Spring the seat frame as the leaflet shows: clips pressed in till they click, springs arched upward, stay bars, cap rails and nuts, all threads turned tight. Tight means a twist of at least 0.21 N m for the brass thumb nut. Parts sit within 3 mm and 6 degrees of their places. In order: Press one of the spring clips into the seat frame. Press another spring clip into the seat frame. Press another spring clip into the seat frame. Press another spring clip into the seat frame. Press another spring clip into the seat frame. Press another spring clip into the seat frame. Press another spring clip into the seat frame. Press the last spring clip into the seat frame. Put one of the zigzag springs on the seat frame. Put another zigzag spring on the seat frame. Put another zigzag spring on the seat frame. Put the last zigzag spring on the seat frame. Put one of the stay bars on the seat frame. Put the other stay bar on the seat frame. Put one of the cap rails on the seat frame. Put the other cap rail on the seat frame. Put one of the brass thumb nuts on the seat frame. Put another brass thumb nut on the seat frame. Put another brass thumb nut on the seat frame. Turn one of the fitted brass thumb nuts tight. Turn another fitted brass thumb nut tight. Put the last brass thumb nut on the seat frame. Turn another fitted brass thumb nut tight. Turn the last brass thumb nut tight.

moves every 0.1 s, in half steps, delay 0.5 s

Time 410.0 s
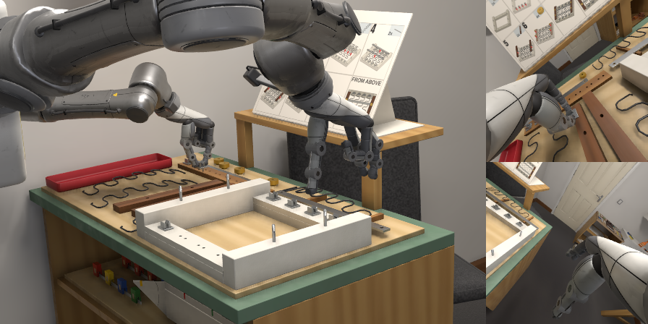C515 R531588549500600500581500559104t509490633i526612635m507613635r489543572e489512453 L466623711503600503419504441003t516464634i517438636m507451568r489453560e354582698

L494478388500500500500t501489497e543522481
L495478391t501489497
L495478391t500489497
L493478390t500489497
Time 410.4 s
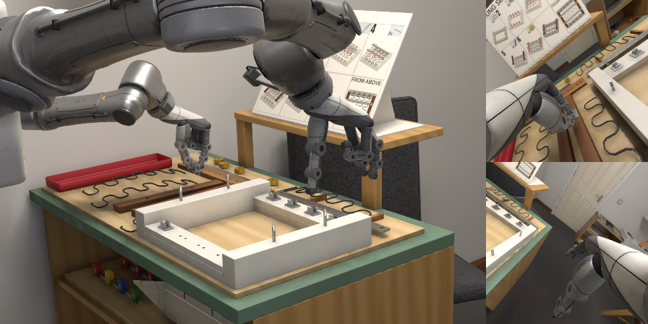C515 R531588549500600500581500559104t509490633i526612635m507613635r489543572e489512453 L465619689503600502420504441004t516464634i517438636m507451568r489453560e358587695

L493478390t500489497
L494480388t501489497
L494486388t501488496e577524449
L494498388499498502500t501488496e574524444
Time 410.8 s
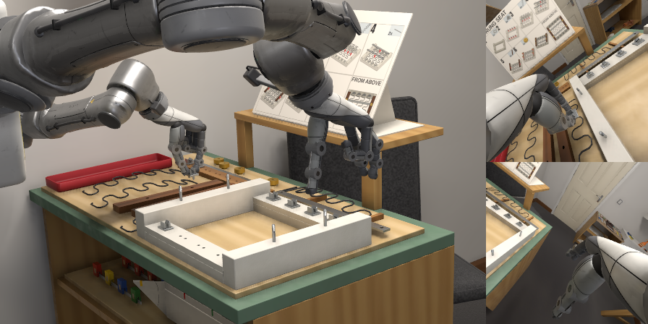C515 R531588549500600500581500559104t509490633i526612635m507613635r489543572e489512453 L464614666504600503420505441004t516464634i517438636m507451568r489453560e367592690

L496510389t500489497e578494466
L495526401t500489497e570472488
L494546426t500489497e541488487
L495558453t500488497e510514480
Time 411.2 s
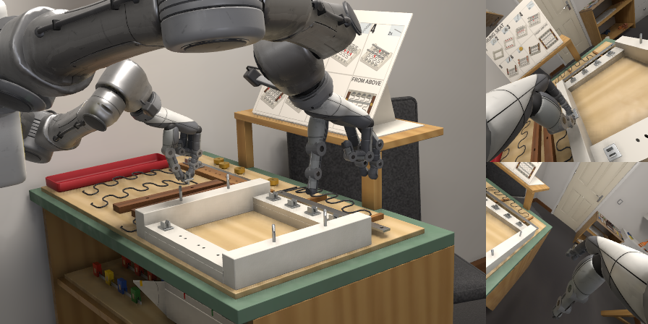C515 R531588549500600500581500559104t509490633i526612635m507613635r489543572e489512453 L463611643504600503420504440004t516464634i517438635m507451568r489453560e381598681

L495558474t500488497e490522485
L495542488t500488497e485516494
L497520497t500489496e492506500
Lt500489496
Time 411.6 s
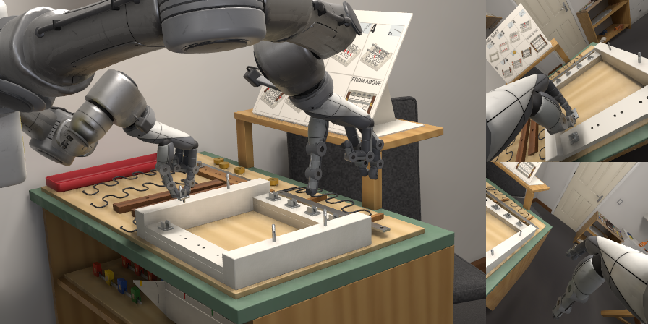C515 R531588548500600500581500559104t509490633i526612635m507613635r489543572e489512453 L462616623503600503420504440004t516465634i517438635m507451568r489453560e395596675

Lt500489496
Lt500489497
L498504501t500489497
L499514502t500489497
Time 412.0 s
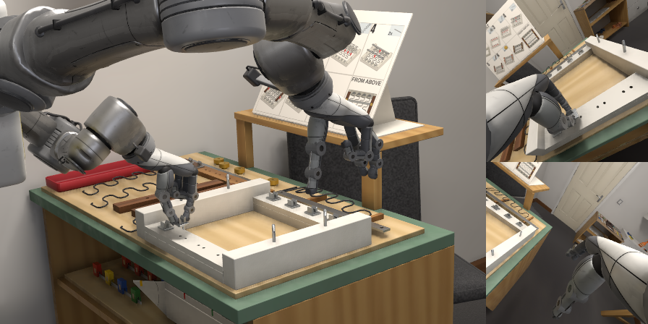C515 R531588549500600500581500559104t509490633i526612635m507613635r489543572e489512453 L462625619503600503420504440003t516464634i517438635m507451568r489453560e393600673

L499522502t500488497
L499524502t500488497
L498518501t500488497
Lt500488496
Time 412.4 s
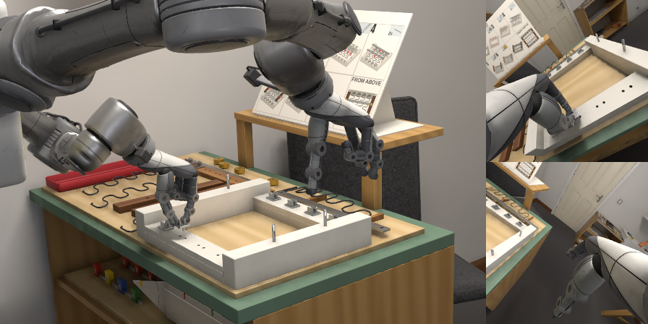C515 R531588549500600500581500559104t509490633i526612635m507613635r489543572e489512453 L462626619503600502420504440004t516465634i517438635m507451568r489453560e393600673

Lt500488496
L498498499t500489496
Lt500489497
L498504499t501481494i503519493m500500501r500501501
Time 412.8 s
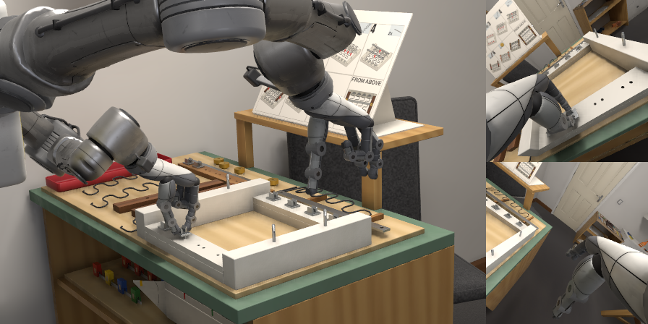C515 R531588549500600500581500559104t509490633i526612635m507613635r489543572e489512453 L463631619502600502420503440004t516465634i517438635m507451568r489453560e391601673

L498512499t502471489i505528487
L498518499t503470487i506529485
L496524499t503469487i506529485m500500499r500500499
L498528499t503470487r500499499
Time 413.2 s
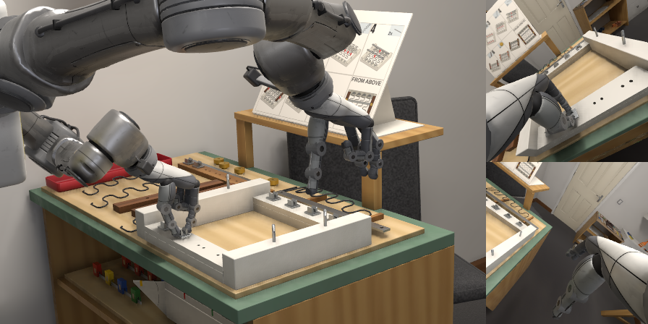C515 R531588549500600500581500559104t509490633i526612635m507613635r489543572e489512453 L463631619503600502420504440003t516464634i517438635m507451568r489453560e391601673

L498532501t503470488
L498534499t503471488
Lt503471488
L496526501t503471488
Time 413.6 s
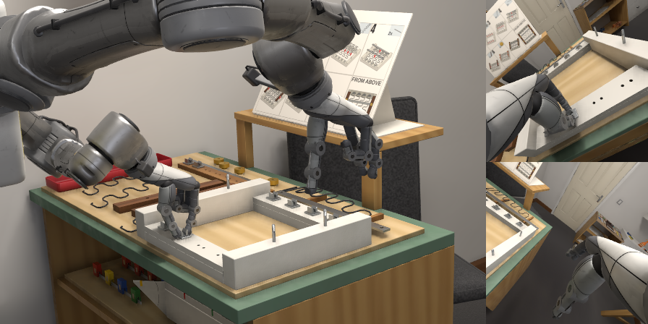C515 R530588548500600500581500559104t509490633i526612635m507613635r489543572e489512453 L463632619504600503420504440002t516463634i517439635m507451569r489454561e390602673

L496516501t503471488e499500504
L494506500t503471488e503496505
L494496500t503470488
L494492500t503471488
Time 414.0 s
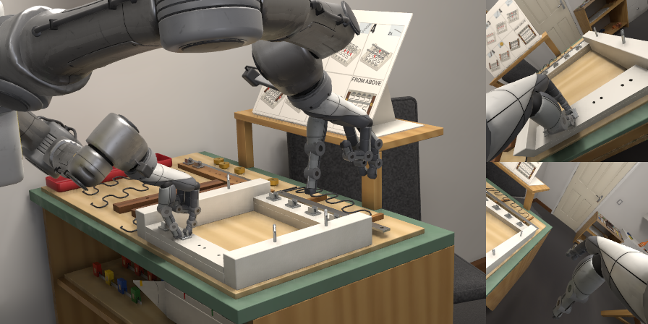C515 R530588548500600500581500559104t509490633i526612635m507613635r489543572e489512453 L463632619504600502420505440002t516463633i517439635m507451568r489453560e390602673

Lt503470488
Lt503470487i506530485
Lt503471487
L496494501t503471488
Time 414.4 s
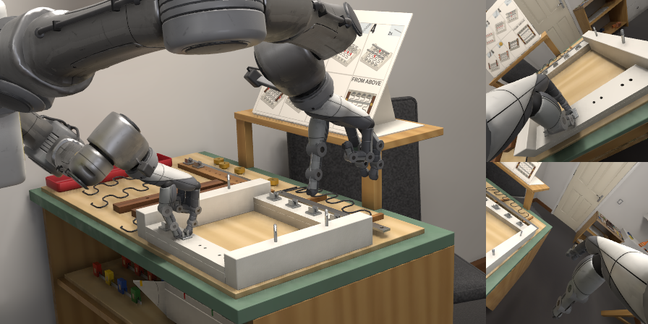C515 R531588549500600500581500559104t509490633i526612635m507613635r489543572e489512453 L463632619503600502420504440002t516463634i517439635m507451568r489453560e391601673

L496496501t503471488
L496498501t503471488
Lt502485495i503516494
Lt500500499i500501500
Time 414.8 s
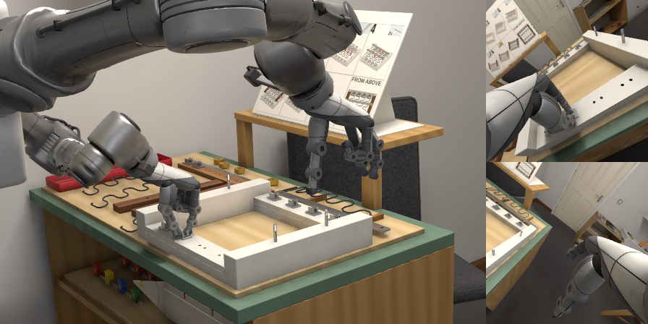C515 R531588549500600500581500559104t509490633i526612635m507613635r489543572e489512453 L463631619503600502420504440002t516463634i517438635m507451568r489453560e391601673

Lt500501500i500499500
hold
Lt500501500i500500499
hold
Lt499505500i499496500m500500501
Lt499507500i499491499m500500502r500502505
Lt499505500m500501508
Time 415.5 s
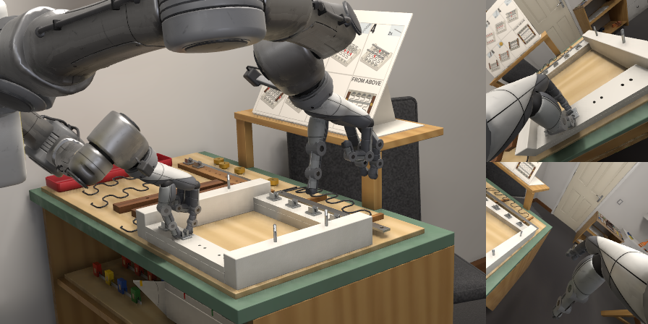C515 R531588549500600500581500559104t509490633i526612635m507613635r489543572e489512453 L463631619503600502420504440006t516465634i517435636m507451568r489453560e390601673

Li499495500m500501505r500501506
Li500499501m500501508r500501506
Lm500500506r500501505
L498486501r500501504
L498464501i500501500
L498440516
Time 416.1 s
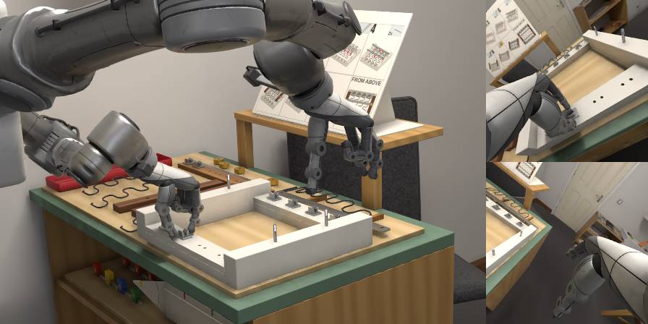C515 R531588549500600500581500559104t509490633i526612635m507613635r489543572e489512453 L462631619503600502420504440015t515471634i517427635m507452573r489455565e390601673

L498424543e505464535
L496430572500502500500e484452556
L496450595e459452565
L496474609e437456568
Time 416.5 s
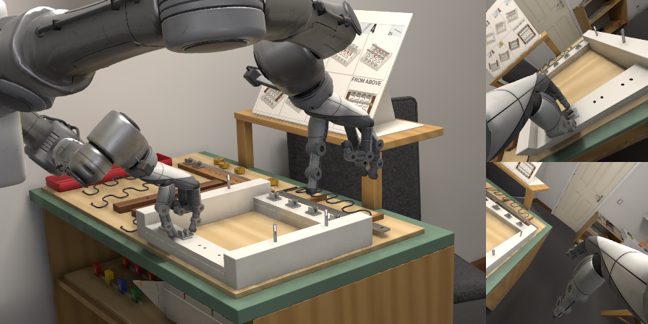C515 R531588549500600500581500559104t509490633i526612635m507613635r489543572e489512453 L462630619503600502420503440015t515471634i517427636m507453579r489456570e391601673

L495490613e426458562
L495498613e422460555
L496504611e422462547
L497508613e427464540
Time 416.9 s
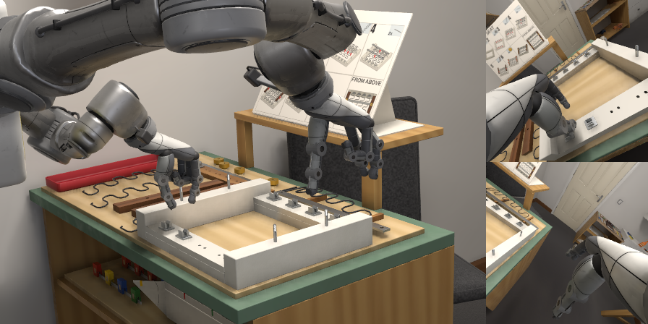C515 R531588549500600500581500559104t509490633i526612635m507613635r489543572e489512453 L463616630503600502420504440015t515471634i517427636m507453580r489456571e388592683

L497510613e430464534
L495510613
L495510613
L495510613
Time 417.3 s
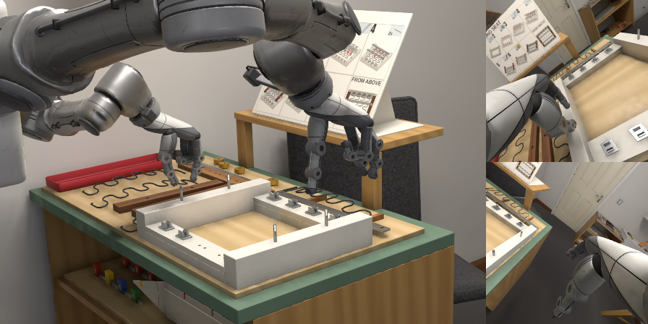C515 R531588549500600500581500559104t509490633i526612635m507613635r489543572e489511453 L462614653502600502420503441015t515471634i517427636m507453580r489456571e372584695

L495510613
L497510613
L498508612501500498500e476470512
L496510611e484468512
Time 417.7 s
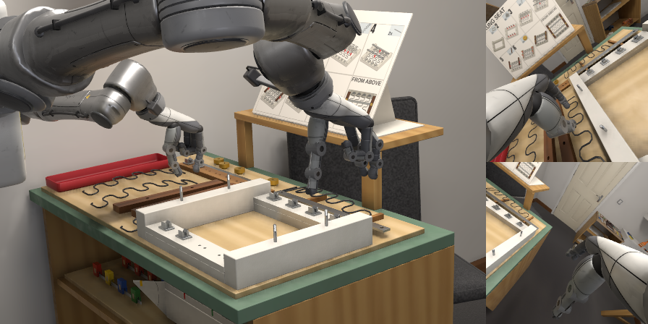C515 R531588549500600500581500559104t509490633i526612635m507613635r489543572e489512453 L462616677502600502420503441015t515471634i517427636m507453580r489456571e359576701

L495510613e492476508
L497510613
L498510612
L498512610
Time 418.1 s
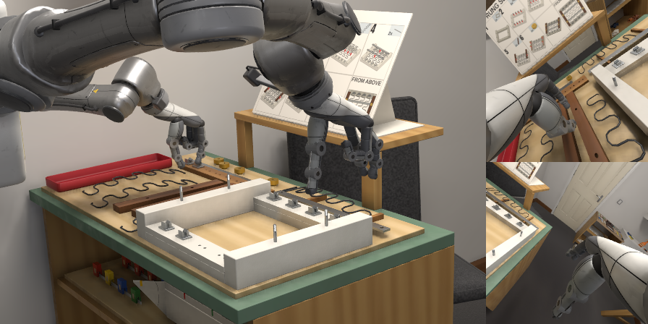C515 R531588549500600500581500559104t509490633i526612635m507613635r489543572e489512453 L462619701502600502420503441015t515471634i517427636m507453580r489456571e351570704

L498514612
L498518610
L497524607502502501500
L499528591
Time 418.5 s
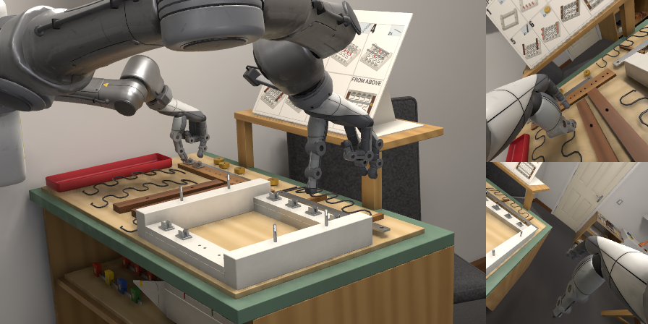C515 R531588549500600500581500559104t509490633i526612635m507613635r489543572e489511453 L461621725503600502419503441015t515471634i517427636m507453580r489456571e350565705

L498534566
L499530535
L499514512
hold
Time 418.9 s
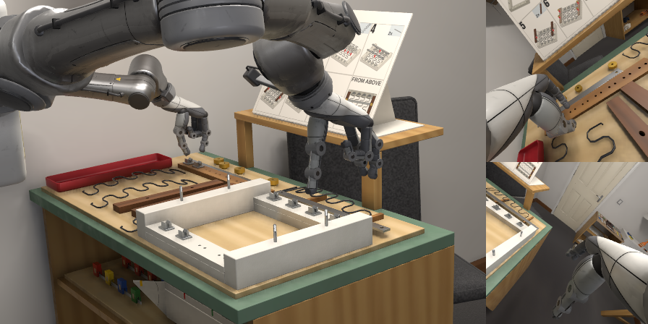C515 R531588549500600500581500559104t509490633i526612635m507613635r489543572e489511453 L461624749503600501419503441015t515471634i517427636m507453580r489456571e356563706

hold
hold
L501500498
L500502500
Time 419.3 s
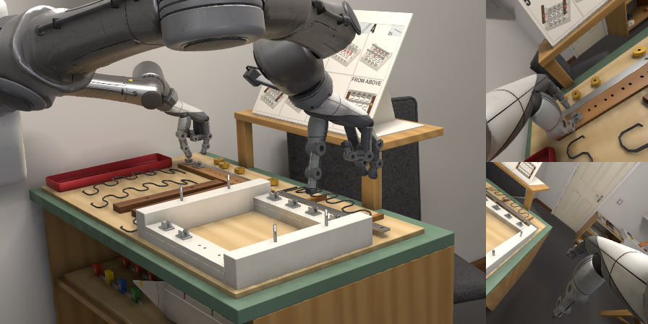C515 R531588549500600500581500559104t509490633i526612635m507613635r489543572e489511453 L461631762502600502419503442015t515471634i517427636m507453580r489456571e362565705

L501510498
L499520498501500498500
L499526498
L501524498
